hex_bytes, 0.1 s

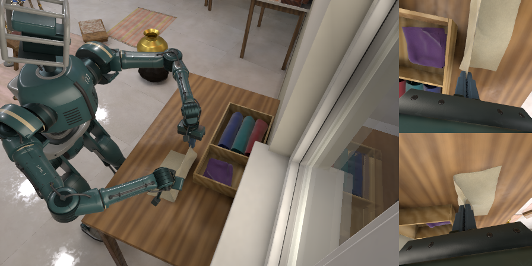R -46 1005 586, 13 89 43, -97 3 24, 2. L 28 985 774, 7 100 -4, -91 8 41, 2. Base. Camera 1102, 5 76 65, 100 -6 0

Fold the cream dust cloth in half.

7FC8388207D985478BF8D80484881883480080FF92800800800
